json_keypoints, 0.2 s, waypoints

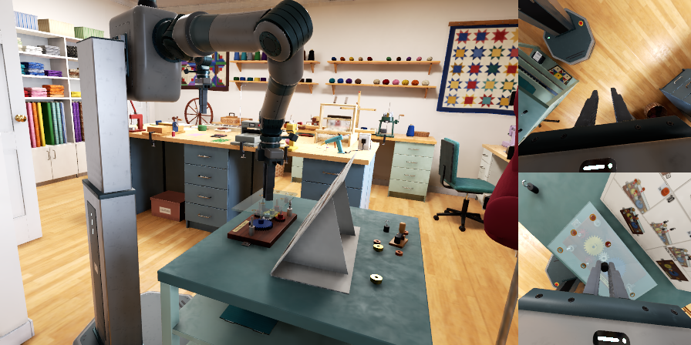R 258 -458 111, 1 0 -100, -38 -92 0, 17. L 439 279 339, 0 0 -100, 21 98 0, 31. Base. Camera -433 -1224 442, 63 74 -24, 77 -64 4
{"right": {"points": [257.8, -458.8, 231.0, 265.6, -441.3, 111.1, 251.3, -475.6, 110.9]}, "left": {"points": [439.4, 278.2, 459.3, 444.6, 303.4, 339.4, 434.1, 253.9, 339.2]}, "base": [0.0, 0.0, 0.000]}

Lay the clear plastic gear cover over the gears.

{"right": {"points": [251.2, -461.6, 227.1, 255.6, -452.1, 107.1, 247.8, -470.6, 107.0]}, "left": {"points": [439.7, 278.5, 459.1, 444.9, 303.7, 339.2, 434.3, 254.2, 339.0]}}
